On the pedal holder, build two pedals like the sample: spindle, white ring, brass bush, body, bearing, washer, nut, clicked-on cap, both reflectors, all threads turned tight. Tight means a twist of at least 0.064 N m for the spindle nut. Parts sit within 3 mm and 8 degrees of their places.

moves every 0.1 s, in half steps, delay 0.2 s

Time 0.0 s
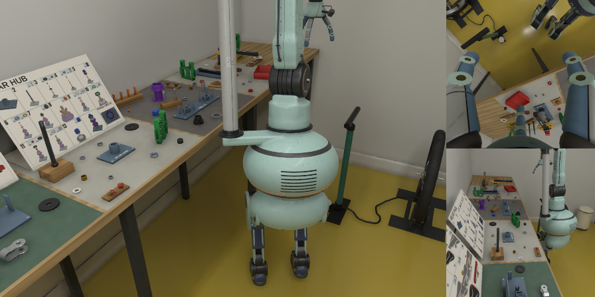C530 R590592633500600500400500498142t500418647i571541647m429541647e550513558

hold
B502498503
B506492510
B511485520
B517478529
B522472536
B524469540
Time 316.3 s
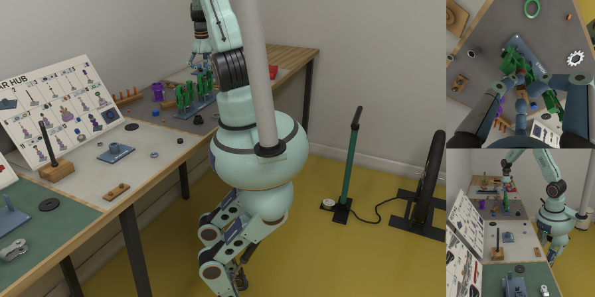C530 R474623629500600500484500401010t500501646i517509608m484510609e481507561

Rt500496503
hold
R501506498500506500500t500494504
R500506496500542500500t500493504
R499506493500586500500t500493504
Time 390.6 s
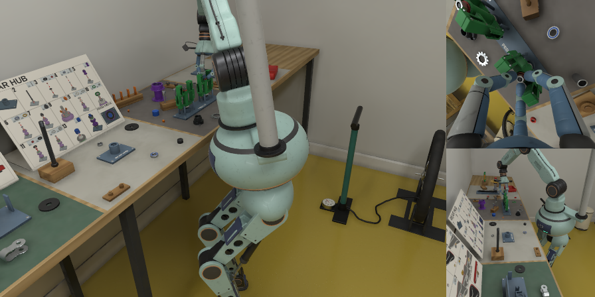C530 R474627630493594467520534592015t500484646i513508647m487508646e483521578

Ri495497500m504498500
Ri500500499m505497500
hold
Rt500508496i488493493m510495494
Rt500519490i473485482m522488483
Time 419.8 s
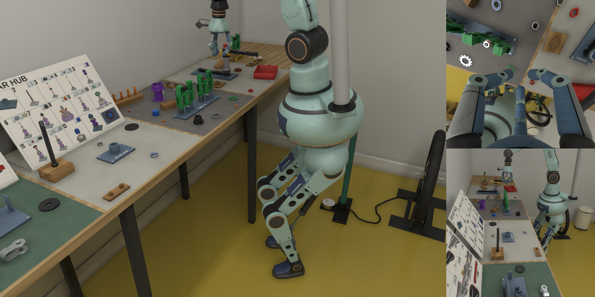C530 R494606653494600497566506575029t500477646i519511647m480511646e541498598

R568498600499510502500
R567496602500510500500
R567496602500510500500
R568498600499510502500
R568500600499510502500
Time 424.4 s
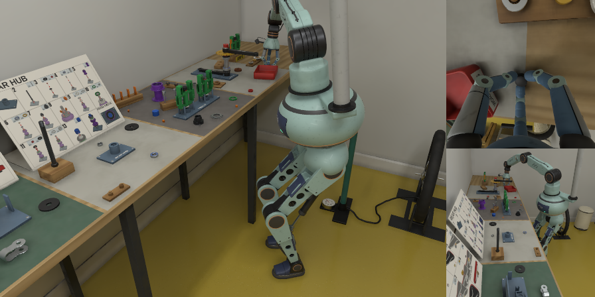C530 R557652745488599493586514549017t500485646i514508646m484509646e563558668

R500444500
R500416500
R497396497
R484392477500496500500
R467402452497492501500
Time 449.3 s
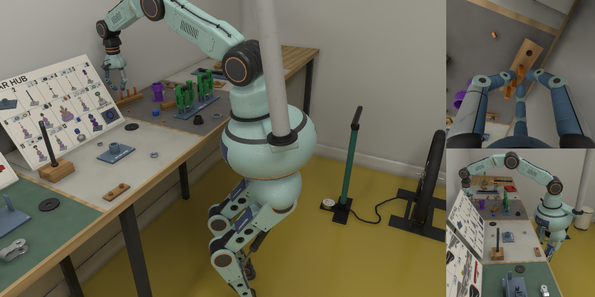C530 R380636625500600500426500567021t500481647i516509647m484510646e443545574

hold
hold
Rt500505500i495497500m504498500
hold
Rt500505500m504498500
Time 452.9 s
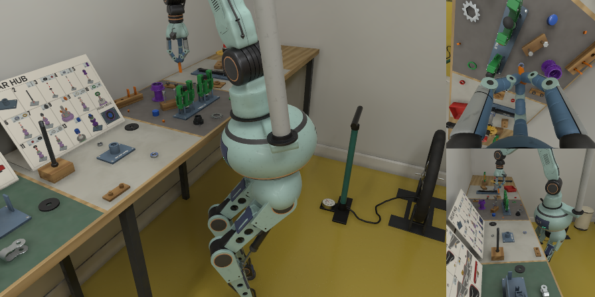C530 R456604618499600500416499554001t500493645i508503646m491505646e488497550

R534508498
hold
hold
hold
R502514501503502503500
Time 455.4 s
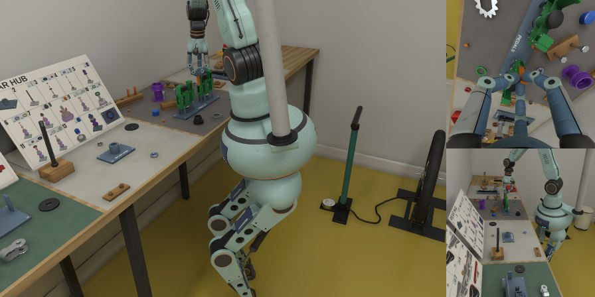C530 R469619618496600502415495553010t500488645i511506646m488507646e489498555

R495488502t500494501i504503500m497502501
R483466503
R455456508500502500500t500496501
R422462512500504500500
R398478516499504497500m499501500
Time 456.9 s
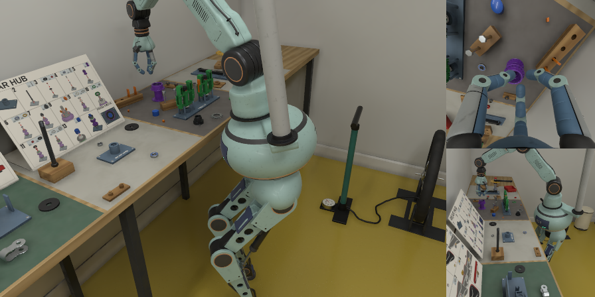C530 R406619628500600501421499562022t500481647i517509647m483510646e458523570

R423526513499504502500
R451518510
R480508504
hold
hold
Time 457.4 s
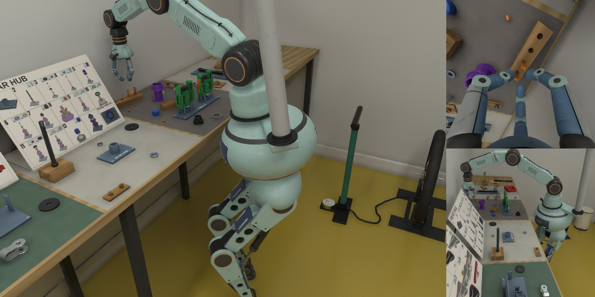C530 R386626632500600500424500564022t500481647i517509647m483510647e448540576

hold
R499520502500506500500
R500540500500512500500
R500550500500510500500
R500548500
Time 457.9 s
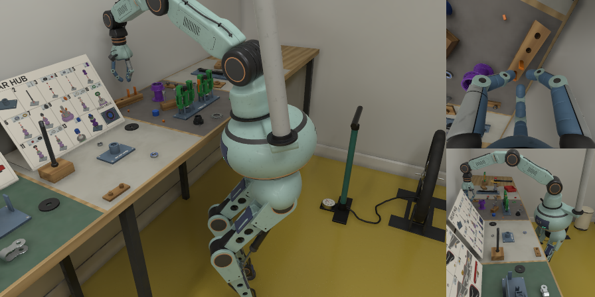C530 R386629632500600500426500567022t500481647i517509647m483510646e447541576

R500540500
R500526500
R500512500
hold
R500500500
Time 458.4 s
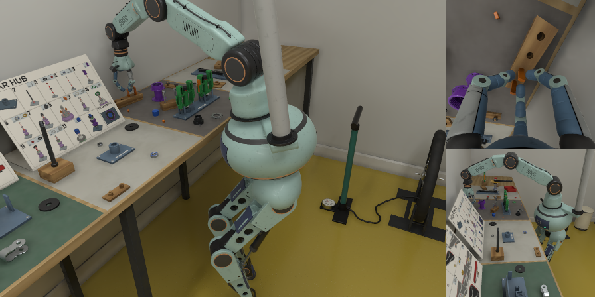C530 R386639632500600500428500569022t500481647i517509647m483510646e446545577

Rt500505500i495498500m504498500
hold
Rt500505500i494497500m504498500
Rt500505500i495497500m504497500
Rt500505500i495497500m504497500
Rt500505500i494497499m504497500
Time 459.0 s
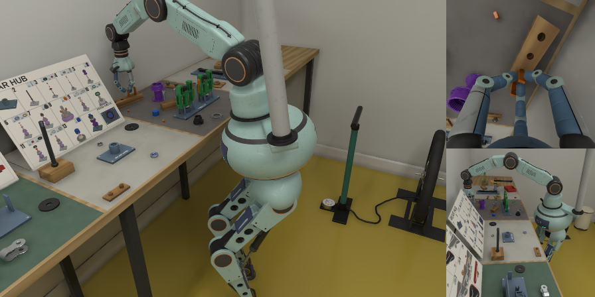C530 R386639632500600500428499569012t500486647i512507647m487508647e446545577

Rt500505500i494497499m505497500
Rt500502499i496498498m503499498
Rt500505497i493496495m508496495
Rt500508495i489493492m512494492
Rt500508495i488493493
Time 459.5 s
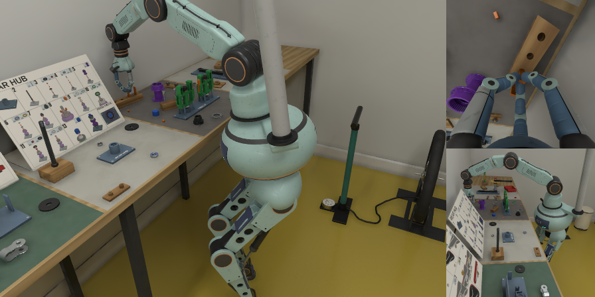C530 R386639632500600500428499569005t500491647i508505648m489505647e446545577

Ri489494493
hold
Ri489495494
hold
hold
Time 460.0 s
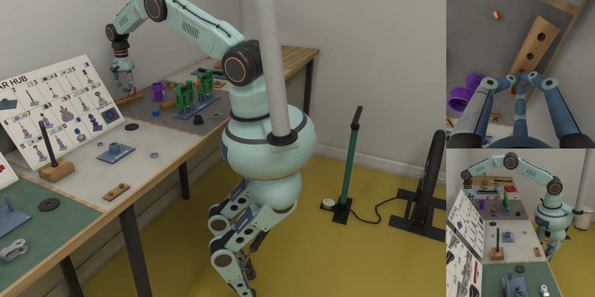C530 R386639632500600500428499569002t500492646i508504646m490505646e446545577

R500490500
R500478500
R500462500
R502448501
R503424499i488496494
R510408492
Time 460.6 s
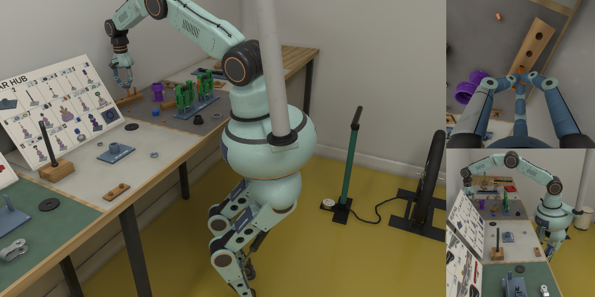C530 R386631632499600501428499569002t500492646i508504646m490505646e447541576

R534410474498496499500
R563424454498494499500
R581444440501492498500
R588460435501490498500
R593472433498490499500
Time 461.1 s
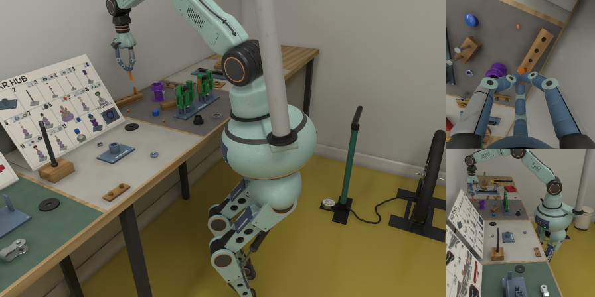C530 R398610623499600501425499566002t500492646i508504647m490505646e458520566

R595478434498490499500
R596484432499490497500
R594490431499490497500
R596496430499490497500
R596498430497490497500
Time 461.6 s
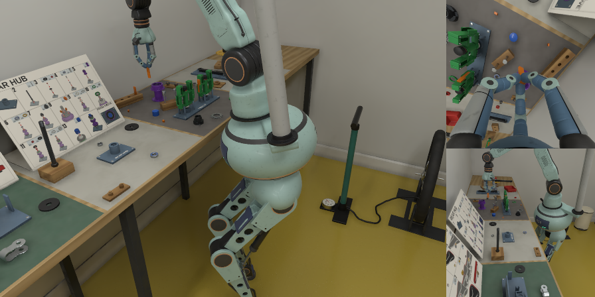C530 R423605604499600501419499559002t500492646i508504647m490505646e476501549

R593500433496490498500
R586500438498490499500
R567504452
R547508465499496497500t500506497i488497493m512495493
R523508484
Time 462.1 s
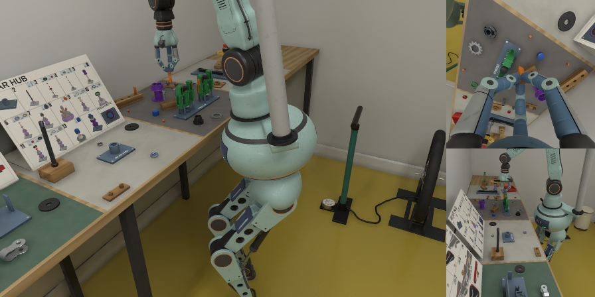C530 R446605587499600500415499552002t500492646i508504647m490505646e492493533

hold
hold
hold
R503512499501500503500
R503526497504500506500
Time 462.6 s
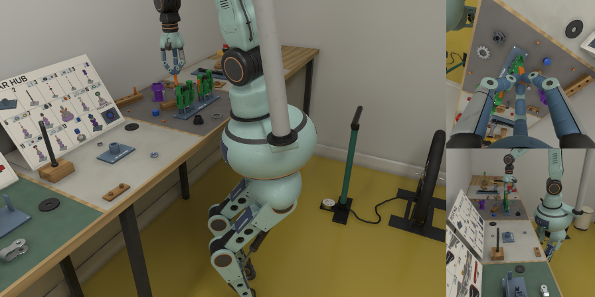C530 R449606585500600500414500551002t500492646i507504646m490505646e494492532

R503536497
R503538499
R501534503
R501526503
R503520503
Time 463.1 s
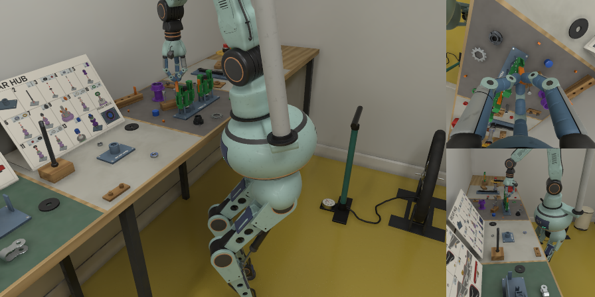C530 R450615585498600501414497551002t500492646i507504646m490505646e491493535

R504516502
R502512501
R500510500
hold
hold
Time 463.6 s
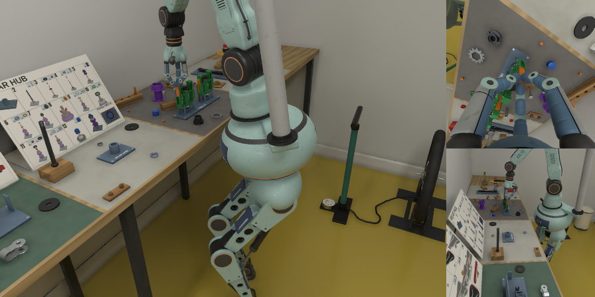C530 R450619585498600501414497551002t500492646i507504646m490505646e489494537

hold
Rt500503499i494498497m507497497
Rt500499500i499500500m501500500
Rt500498500i502501500m498501500
Rt500496500i503502500m496502500
Rt500496499i503502499
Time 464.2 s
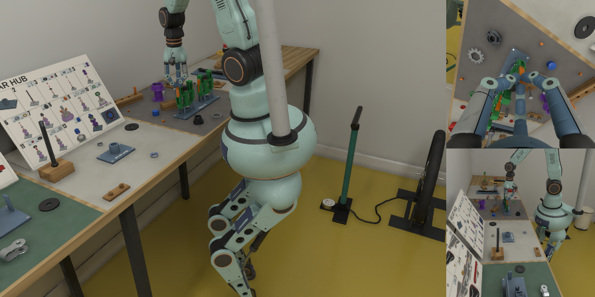C530 R450619586498600501414497551005t500491646i509505647m489506647e489494537

Rt500497500m497502500
Rm500501500
R500502500t500498501i502502501
R496490505t500495501i505503501m498502500
R488468512
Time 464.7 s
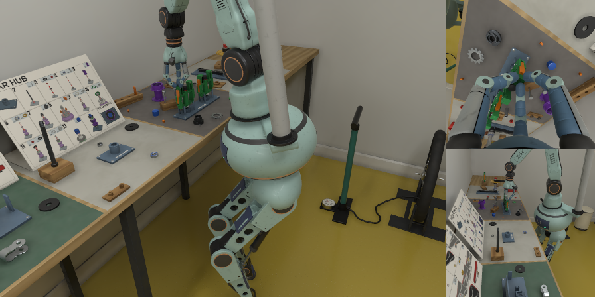C530 R450619586498600501414497551012t500487646i512507646m487508646e489494537

R470456526500502500500t500496500
R447460548500506500500m498501500
R428474566498506499500t500499500
R417496574498506499500
R416510576500506500500
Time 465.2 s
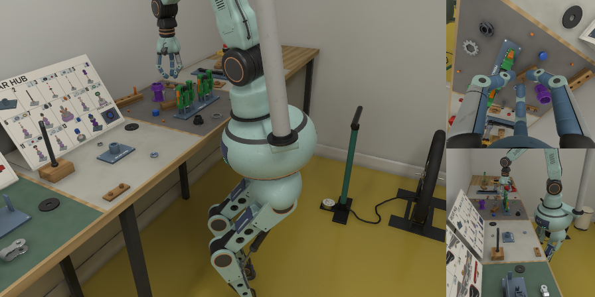C530 R439610595498600501416498554022t500481646i516509647m484510646e485496542

R416516576500506500500
R416522576502506501500
R417530574502508501500
R418536572500508500500
R418538572500506500500
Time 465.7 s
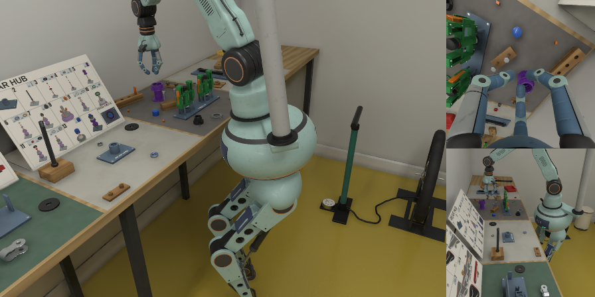C530 R417615616499600500419499559022t500481647i516509647m483510646e468510560

R421536571502506501500
R424536568502506501500
R433532559502504501500
R447526548502504501500
R466516531
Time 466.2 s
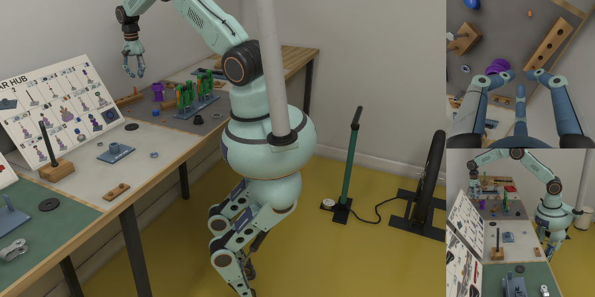C530 R397624635501600500423501563022t500481647i516509647m483510646e453533576

R485506513
hold
hold
hold
R500520500499510502500
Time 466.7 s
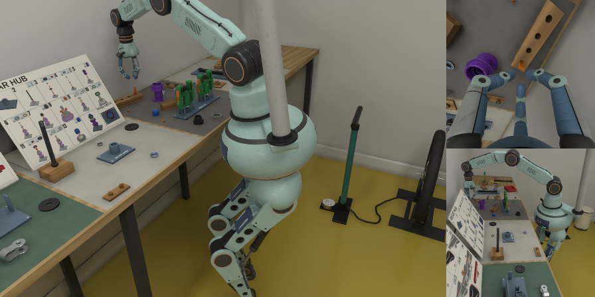C530 R392626639500600500423500564022t500481647i516509647m483510646e451540579

R500540500499518502500
R500548500500514500500
R500546500
R500540500
R500528500
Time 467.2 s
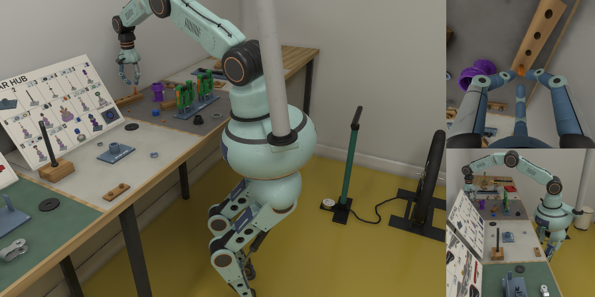C530 R392635639500600500430500571022t500481647i516509647m483510646e449544581

R500514500
hold
hold
Rt500505500i495497500m504497500
hold
Rt500505500i495497500m504497500
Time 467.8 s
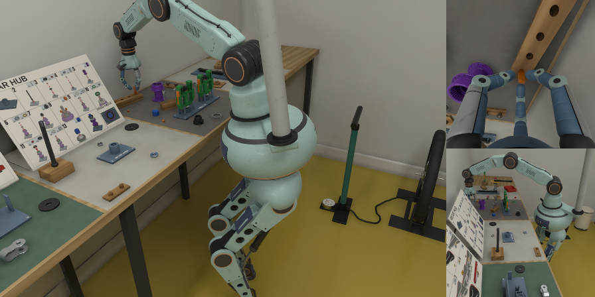C530 R392639639500600500430500571021t500482647i516509647m484509647e449545581

Rt500505500i495497500m505498500
Rt500505500i495497500m504498500
Rt500505500i495497500m505498500
Rt500505500i494497499m503498500
Rt500502498i495497497m505497497
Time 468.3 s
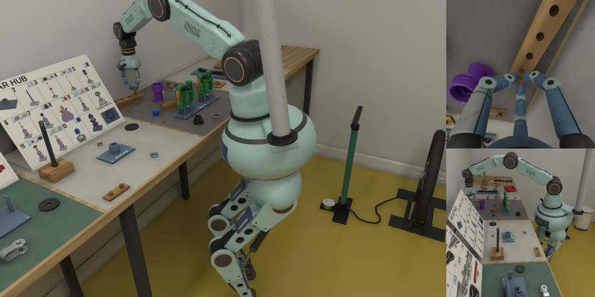C530 R392639639500600500430500571006t500490647i509505648m489506647e449545581

Rt500505496i491495494m509495494
Rt500507495i488494492m513493492
Rm511494493
hold
hold
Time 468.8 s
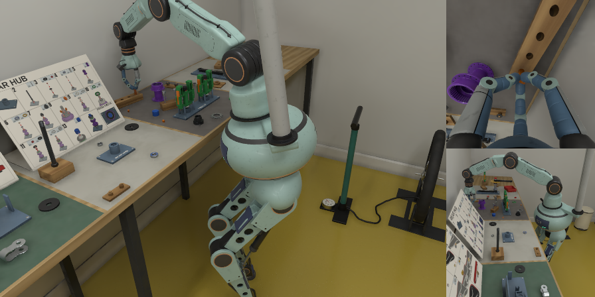C530 R392639639500600500430500571003t500491646i508503647m491505646e449545581

R500490500m511495494
R500478500
R500464500
R500450500
R503426499t500504498i488497494m512496494
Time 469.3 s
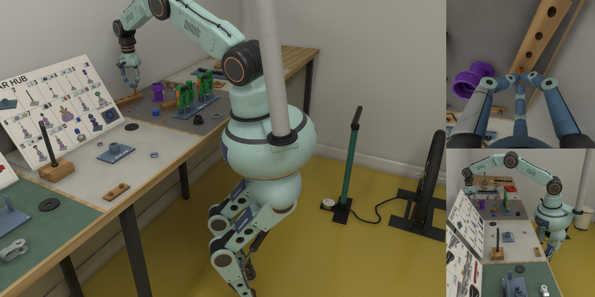C530 R392635639500600500429500571001t500493645i508502646m491504646e449543580

R512408499i488498494
R541410501500498500500t500501499m513497493
R574424501500494500500i487499493
R597446501500492500500t500502499i489497494m510496494
R607462501499490497500
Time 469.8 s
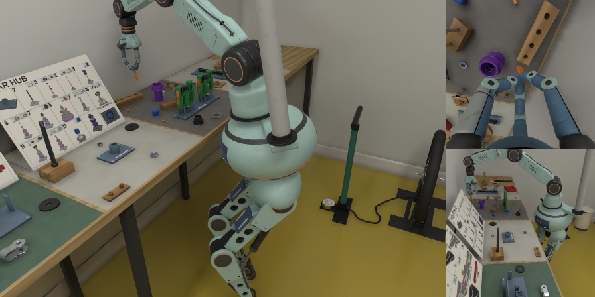C530 R401613639499600501428499569000t500496643i507501646m491503646e457529576

R612474501499490497500
R614480502499490497500
R616480501499490497500
R614480502500492500500m510498495
R614486502500492500500
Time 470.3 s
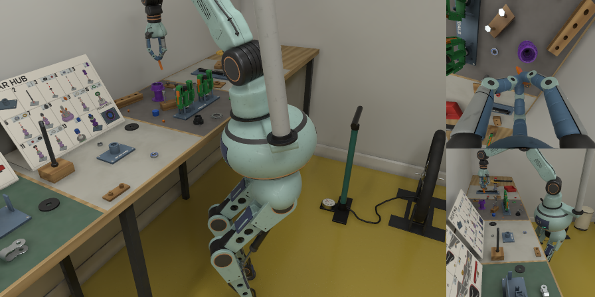C530 R431606639500600500422499562000t500496643i509501646m491502645e473512570

R614494502499490497500
R614498502499490497500
R616500501499490497500
R612502501501490498500
R601504501501492498500
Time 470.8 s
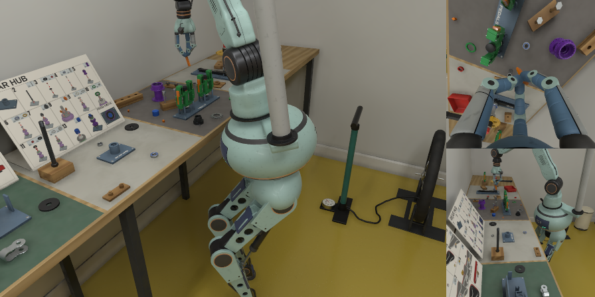C530 R462604639499600500417499555000t500496643i510502647m492502645e486503565

R579508501501494498500
R555510501499496497500
R526508501
R508504502
hold
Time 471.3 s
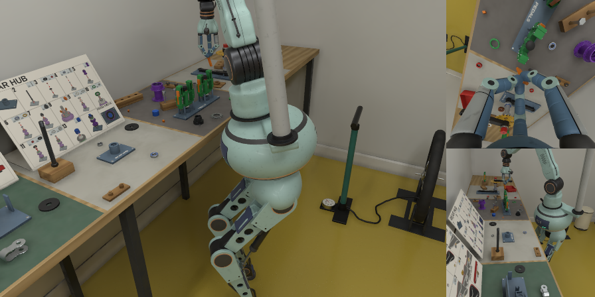C530 R481606639500600500414500551000t500496643i510502647m492502645e492501564

hold
R503504499499490511500
R506510501498482523500
R511514501496480527500
R511516501496480527500
R508516502497484521500
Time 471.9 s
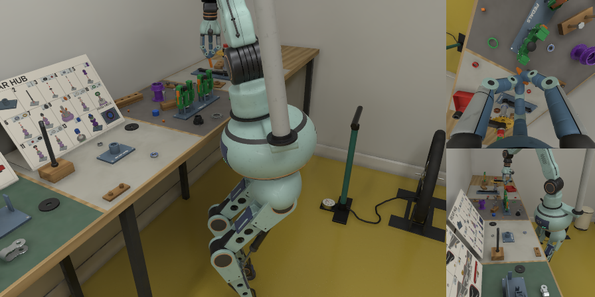C530 R482607639490599499410491543000t500496643i510502647m492502645e495501566

R506516501499488517500
R504510502
hold
R500502500500500500500
hold
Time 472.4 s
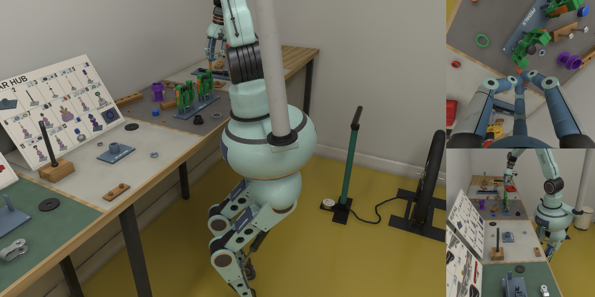C530 R483611639475597495408478533000t500496643i510502647m492502645e498502570

R501502498
R499512497
R497524497
R497528497498500499500
R497524497
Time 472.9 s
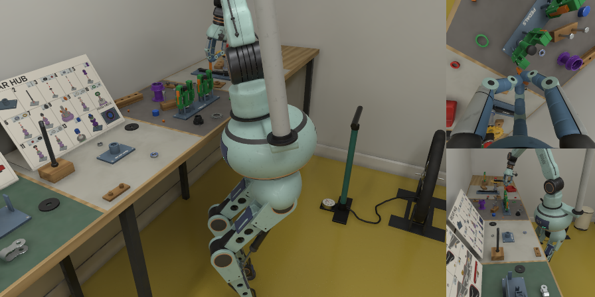C530 R483613639475597496408478534000t500496643i510502647m492502645e497503571

R497520497
R497516497
R499512497
R500512500
hold
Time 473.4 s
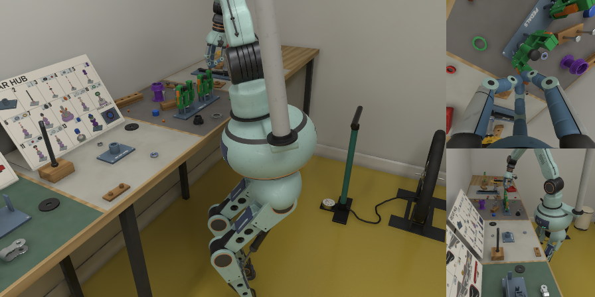C530 R482618638476597495408479534000t500496643i510502647m492502645e497504573

R500502500
hold
hold
Rt500501500i493498497m505499498
Rt500501500i499500500m501500500
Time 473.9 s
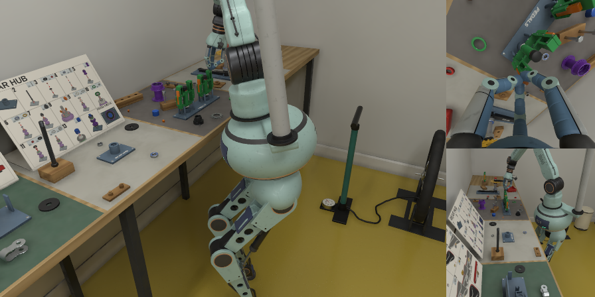C530 R482620638476597495408479534000t500496643i510502647m492502645e497505574

Rt500498500i502501500m498501500
Rt500496500i503502500m496502500
Rt500494500i504503499m496502500
Rt500493502i503504500m497503501
Rt500493502i501504499m498503501
